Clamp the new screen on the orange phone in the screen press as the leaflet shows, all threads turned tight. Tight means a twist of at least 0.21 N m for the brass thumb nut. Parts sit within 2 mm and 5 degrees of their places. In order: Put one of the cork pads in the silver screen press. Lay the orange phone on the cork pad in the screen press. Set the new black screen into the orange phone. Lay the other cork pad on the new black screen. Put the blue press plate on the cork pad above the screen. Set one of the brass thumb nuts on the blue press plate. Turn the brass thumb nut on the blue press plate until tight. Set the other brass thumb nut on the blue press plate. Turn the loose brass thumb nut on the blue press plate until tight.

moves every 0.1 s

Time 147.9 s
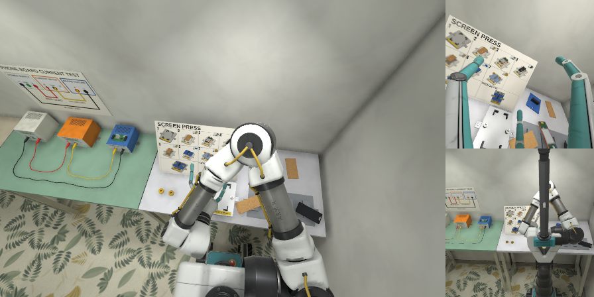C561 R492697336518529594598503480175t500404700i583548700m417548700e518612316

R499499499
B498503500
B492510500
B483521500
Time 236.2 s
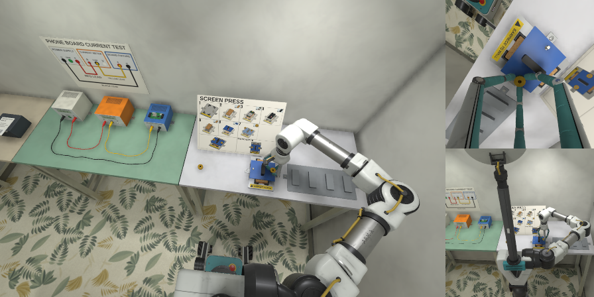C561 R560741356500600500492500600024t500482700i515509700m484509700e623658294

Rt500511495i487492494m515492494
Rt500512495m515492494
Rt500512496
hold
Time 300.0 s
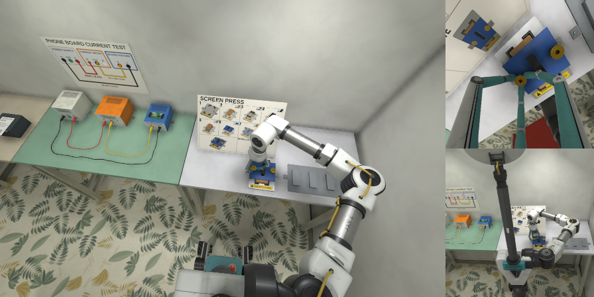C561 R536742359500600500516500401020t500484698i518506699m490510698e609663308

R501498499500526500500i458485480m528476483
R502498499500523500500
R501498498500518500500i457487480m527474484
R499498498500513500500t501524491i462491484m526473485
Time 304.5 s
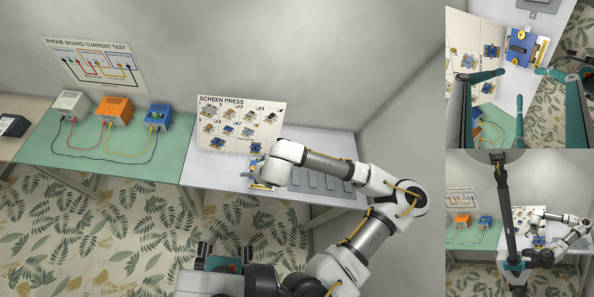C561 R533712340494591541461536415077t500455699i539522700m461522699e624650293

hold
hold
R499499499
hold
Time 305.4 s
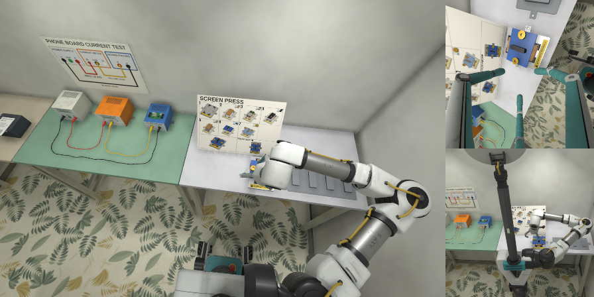C561 R533712340494591542461537415077t500455699i539522700m461522699e624650293

done
